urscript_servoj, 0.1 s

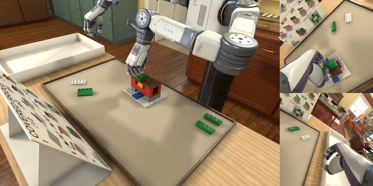R joints 93 40 -87 96 66 -69 48, 637 -138 181, 0 -1 -100, 98 21 0, 17, tips 15 30 124, 24 63 125, 7 63 125, -10 40 66, -21 39 60. L joints 81 48 -79 112 72 -95 84, 497 185 111, -35 -14 -92, -85 -35 38, 5, tips 18 -32 106, 18 -61 108, 7 -44 73, -10 -40 62, -22 -40 56. Torso joints 652. Base. Camera 729 860 519, -27 -76 -59, -95 31 3
servoj([1.6292, 0.6933, -1.5218, 1.6703, 1.1550, -1.2024, 0.8354]) # right
rq_move(209) # right
set_thumb([0.015, 0.030, 0.124]) # right
set_index([0.024, 0.063, 0.125]) # right
set_middle([0.007, 0.063, 0.125]) # right
set_ring([-0.010, 0.040, 0.066]) # right
set_little([-0.021, 0.039, 0.060]) # right
servoj([1.4193, 0.8392, -1.3868, 1.9541, 1.2501, -1.6535, 1.4684]) # left
rq_move(242) # left
set_thumb([0.018, -0.032, 0.106]) # left
set_index([0.018, -0.061, 0.108]) # left
set_middle([0.007, -0.044, 0.073]) # left
set_ring([-0.010, -0.040, 0.062]) # left
set_little([-0.022, -0.040, 0.056]) # left
set_torso([0.652])
set_base([0.000, 0.000, 0.0000])

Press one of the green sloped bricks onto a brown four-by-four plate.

servoj([1.6295, 0.6948, -1.5215, 1.6726, 1.1551, -1.2030, 0.8362]) # right
set_middle([0.007, 0.063, 0.126]) # right
set_ring([-0.010, 0.041, 0.065]) # right
servoj([1.4011, 0.8354, -1.3781, 1.9038, 1.3059, -1.6436, 1.4191]) # left
set_index([0.018, -0.060, 0.108]) # left
set_ring([-0.010, -0.040, 0.064]) # left
set_little([-0.022, -0.040, 0.057]) # left
set_base([0.000, 0.000, -0.0002])
